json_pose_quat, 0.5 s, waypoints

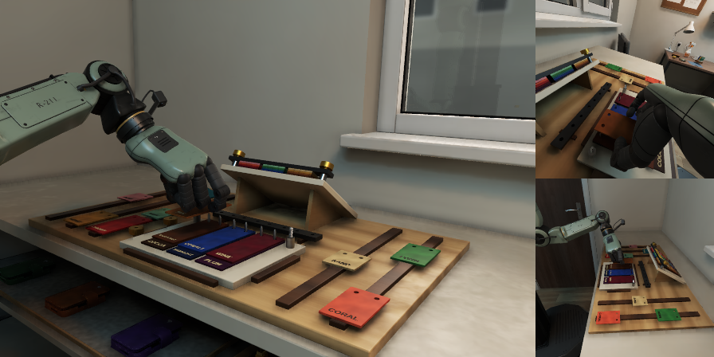R 508 -187 70, 35 -12 -93, -31 -95 0, 29, tips 22 22 131, 22 88 131, 8 54 78, -13 50 69. Camera -167 -533 277, 93 31 -20, 32 -95 3
{"arm": {"position": [0.508, -0.187, 0.070], "rotation": [0.031, 0.969, -0.155, 0.188], "gripper": 0.029, "thumb": [0.022, 0.022, 0.131], "index": [0.022, 0.088, 0.131], "middle": [0.008, 0.054, 0.078], "ring": [-0.013, 0.050, 0.069]}}

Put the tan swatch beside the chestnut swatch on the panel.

{"arm": {"position": [0.510, -0.180, 0.067], "rotation": [0.028, 0.970, -0.154, 0.187], "gripper": 0.014, "thumb": [0.022, 0.026, 0.130], "index": [0.023, 0.084, 0.129], "middle": [0.008, 0.053, 0.078], "ring": [-0.013, 0.050, 0.070]}}
